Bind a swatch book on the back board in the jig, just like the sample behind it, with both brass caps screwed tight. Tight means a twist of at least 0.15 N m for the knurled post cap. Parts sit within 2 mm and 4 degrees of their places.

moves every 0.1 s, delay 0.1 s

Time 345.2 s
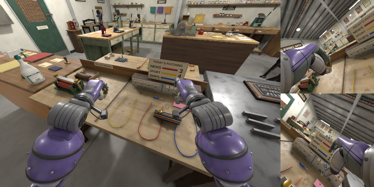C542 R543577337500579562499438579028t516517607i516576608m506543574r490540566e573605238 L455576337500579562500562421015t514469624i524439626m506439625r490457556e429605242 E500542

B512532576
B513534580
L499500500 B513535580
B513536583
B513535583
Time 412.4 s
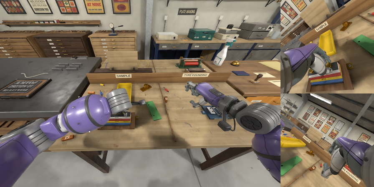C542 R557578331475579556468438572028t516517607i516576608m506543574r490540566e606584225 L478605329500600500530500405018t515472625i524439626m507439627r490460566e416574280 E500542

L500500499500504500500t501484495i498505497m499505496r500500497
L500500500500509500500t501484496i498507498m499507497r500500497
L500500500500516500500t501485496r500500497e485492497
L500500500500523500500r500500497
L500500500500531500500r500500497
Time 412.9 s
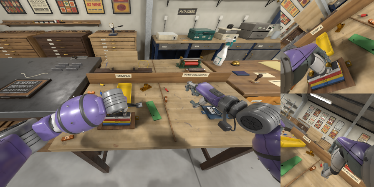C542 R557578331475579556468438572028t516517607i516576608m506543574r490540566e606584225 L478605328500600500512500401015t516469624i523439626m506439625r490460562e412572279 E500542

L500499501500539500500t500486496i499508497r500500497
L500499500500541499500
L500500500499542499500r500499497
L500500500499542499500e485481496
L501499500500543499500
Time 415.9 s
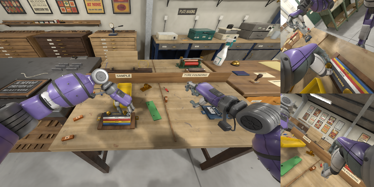C542 R557578331475579556468438572028t516517607i516576608m506543574r490540566e607584225 L478605328499600499401499514028t515476625i524433625m506433625r490459560e407559283 E500542

L500500501501452500500r500501505
L500500501501453500500
L500500500501454499500r500500502
L500500500501452499500
L500500501500452500500
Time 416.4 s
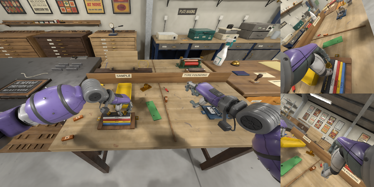C542 R557578331475579556468438572028t516517607i516576608m506543574r490540566e606584225 L478605328499600500427499431028t515475625i524432625m507432625r490460566e397560274 E500542

L500500501500451500500e518515510
L500500501501451500500
L499501500501452501500
L499501500500460501500
L500501500500470501500
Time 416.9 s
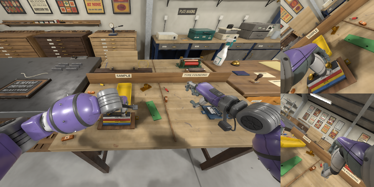C542 R557578331475579556468438572028t516517607i516576608m506543574r490540566e606584225 L478605328500600500509500400028t515475625i524432625m507432625r490460566e407569278 E500542

L500501500499483501500
hold
hold
L500500499500499501500t500496500i500502500m500503500
L501499499t500493500i500504500m500505500
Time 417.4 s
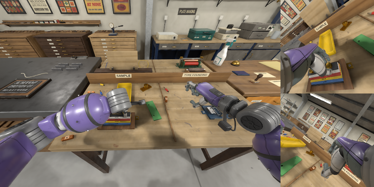C542 R557578331475579556468438572028t516517607i516576608m506543574r490540566e607584225 L478605328500600499530500405027t515475625i524432625m507432625r490460566e415573281 E500542

L501499500500499500500i500504500m500505500
L500500500t500494500i500504500m500505500
Lt500499499i500504500m500501499
Li500505500m500500499
L500501500500504500500t500493498i499501500m500503499e495495500
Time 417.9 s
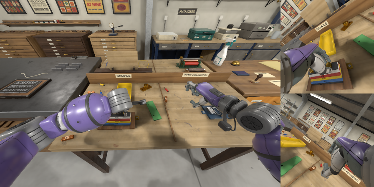C542 R557578331475579556468438572028t516517607i516576608m506543574r490540566e607584225 L478605328500600500531500405018t515470625i524438626m507437625r490460566e416573281 E500542

L500500500500509500500t501487497i499502499m499506499r500500498
L500500500500516500500t501486496i499503498m499506498r500500497
L500500500500523500500t501487497i499504498r500500497
L500500501500531500500i499505499m500506498r500500497
L500500501500539500500t500487497i499506499r500500497
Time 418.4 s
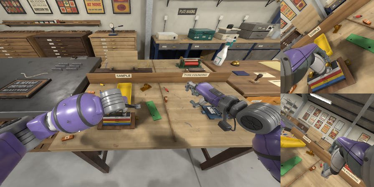C542 R557578331475579556468438572028t516517607i516576608m506543574r490540566e606584225 L478605328499600500502500400016t516468625i523437625m506438625r490460563e410570279 E500542

L500500500500542499500t500485495i499506498m500507497r500500497
L500500501499542499500t500483495i499506498r500500497e478480490
L501500501499542499500r500499497
L501499500500543499500t499484495
L501499500500542499500r500499498
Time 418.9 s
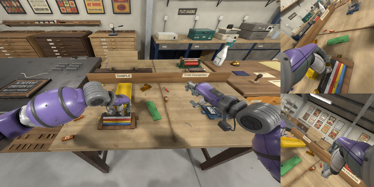C542 R557578331475579556468438572028t516517607i516576608m506543574r490540566e607584225 L478605328499600500431499428015t516468625i523438625m506438625r490459558e397561274 E500542

L501500500499542500500
L501500500499543500500
L501500499500543499500r500499499
L501500499500543499500
L502500499499544500500
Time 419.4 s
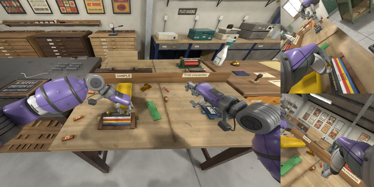C542 R557578331475579556468438572028t516517607i516576608m506543574r490540566e607584225 L478605328500600501400500499015t515468625i523438625m506438625r490458556e401558279 E500542

L502500499499543501500
L501500498499543501500
L501500498499543501500
L501500499499541500500e534491521
L501500499499535501500
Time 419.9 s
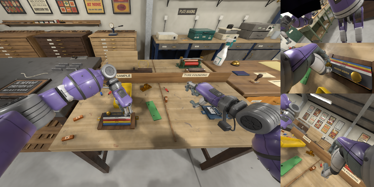C542 R557578331475579556468438572028t516517607i516576608m506543574r490540566e606584225 L478605328500600500430500571015t515469625i523438625m506438625r490457556e417557290 E500542

L501500498500526501500
L501500498500514501500
hold
hold
Lt499488497i500504499m500505499
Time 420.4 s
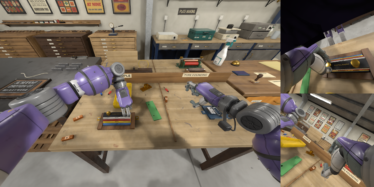C542 R557578331475579556468438572028t516517607i516576608m506543574r490540566e607584225 L478605328500600500455500590015t515469625i523438625m506438625r490457556e426554295 E500542

L501500498500497501500t500496499i500501500m500502500
L501500498500487501500t500501500i500499500m500499500
L501500498500476501500t500501500i500498500
L500500499500464501500t500501500i500498500m500497500
L500500499500456500500t501501500i500497500m500497500e463505479
L500500499500452500500t501504499i500495500m500495500r500501502
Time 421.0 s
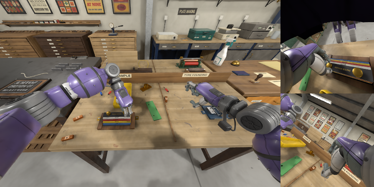C542 R557578331475579556468438572028t516517607i516576608m506543574r490540566e606584225 L478605328499600500428499570021t514472625i524437625m506437625r490457556e418557291 E500542

L500500499500451500500i500497500m500497500r500501505
L500500500500451500500t500502499i500498500r500502507
L500500501501450500500t500499500r500502506
L500500501501453500500r500501505
L500500500501454499500
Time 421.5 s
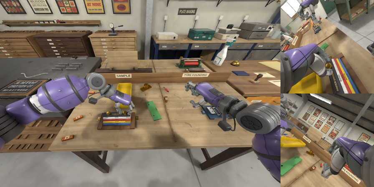C542 R557578331475579556468438572028t516517607i516576608m506543574r490540566e607584225 L478605328498600500401498484028t515476624i524432625m506433625r490460563e400558278 E500542

L500501500501454499500
L500500500500454500500r500500501
L499500501500452500500e509511504
L499500501501451500500
L499500500501450500500
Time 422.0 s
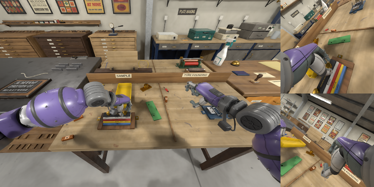C542 R557578331475579556468438572028t516517607i516576608m506543574r490540566e606584225 L478605328499600499449499414027t515474625i524432625m506433625r490460566e398561275 E500542

L500500500501452500500
L500501500500459501500e533515517
L500501500500470501500
L500501500500482501500
hold
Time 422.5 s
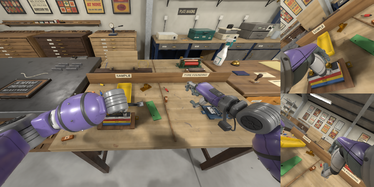C542 R557578331475579556468438572028t516517607i516576608m506543574r490540566e606584225 L478605328500600500526500403027t515474625i524432625m506433625r490460566e413570282 E500542

hold
L500500500t500498500i500501500m500502500
L501500500499499500500t500494500i500504500m500505500
Li500504500
Lt500495500i500504500m500505500
